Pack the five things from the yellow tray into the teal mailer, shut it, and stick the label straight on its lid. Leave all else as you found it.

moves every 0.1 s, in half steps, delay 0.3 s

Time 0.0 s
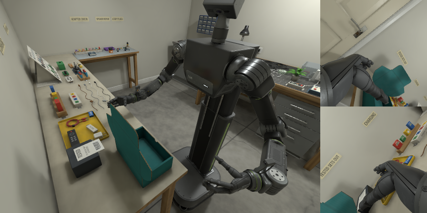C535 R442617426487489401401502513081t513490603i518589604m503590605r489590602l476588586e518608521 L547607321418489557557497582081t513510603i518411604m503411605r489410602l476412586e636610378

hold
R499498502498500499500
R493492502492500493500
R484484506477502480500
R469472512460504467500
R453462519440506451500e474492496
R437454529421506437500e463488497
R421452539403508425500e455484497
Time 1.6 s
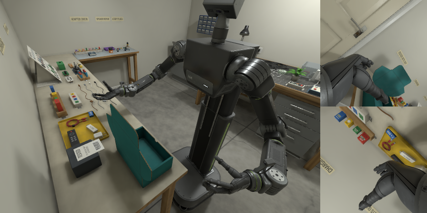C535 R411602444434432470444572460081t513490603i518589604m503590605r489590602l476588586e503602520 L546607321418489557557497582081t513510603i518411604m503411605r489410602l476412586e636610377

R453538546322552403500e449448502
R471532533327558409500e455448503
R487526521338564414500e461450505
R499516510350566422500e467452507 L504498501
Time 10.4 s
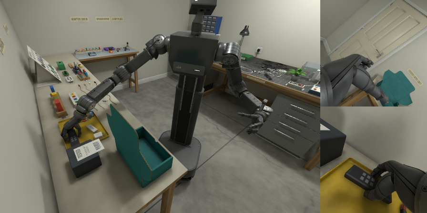C535 R388650391501598479419488443042t513512605i520567606m505566605r491534556l482533550e442592477 L605607386401489494495496600081t513510603i518411604m503411605r489410602l476412586e640610485

Rt500507499i500497499m500498499r500500499l501500499
Rt501514497i499494498m500495498r500500497l501500498
Rt501519496i499491498m500492498
R501496502l501500498
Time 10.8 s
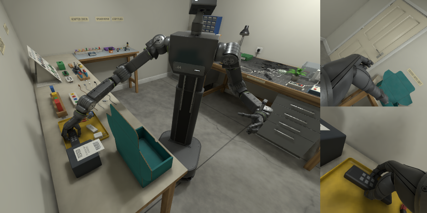C535 R388650391501598479419488443038t513513605i520564606m505564605r491534556l482533550e442592477 L605607386401489494495496600081t513510603i518411604m503411605r489410602l476412586e640610485

R501476502t501518496i499490499m500491498r500500498l501500498
R503452503r500500498
R511420505501496498500r500500498l500500498
R524402511502492494500e466468544
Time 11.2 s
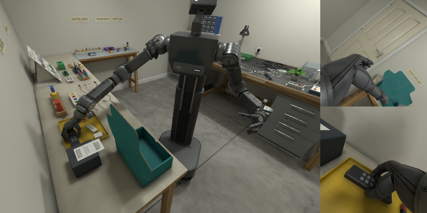C535 R388650391501598479419488443036t513515604i520563605m505563605r492534553l483533548e442592477 L605607385401489494495496600081t513510603i518411604m503411605r489410602l476412586e640610485

R555416525503488490500t502518496r500500498l500500498e465470562
R589442537502482488500
R612466546502480488500
R624476547499482489500r500501498l500501499
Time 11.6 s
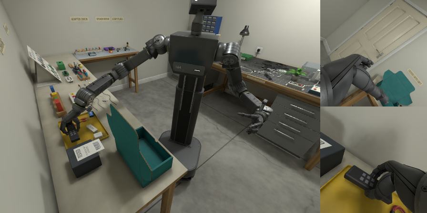C535 R390637392503598479420490441035t513515604i519563606m506563605r492534551l482533546e438589482 L605607385401489494495497600081t513510603i518411604m503411605r489410602l476412586e640610485

R628480547498484493500
R631482543495484494500
R631480537495482496500
R633480529495482496500
